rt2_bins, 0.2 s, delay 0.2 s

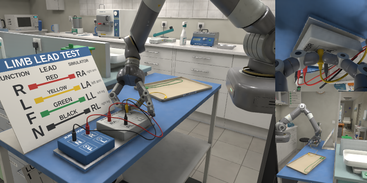R 525 84 57, -5 58 -81, -100 -4 4, 5, tips 0 -16 158, 30 95 176, 0 12 160, -30 94 176. Base. Camera 299 857 409, 22 -92 -33, -97 -24 1

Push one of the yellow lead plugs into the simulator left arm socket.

0 128 128 128 128 128 128 214 128 121 131 128 136 122 128 139 131 128 136 122 128 128 128
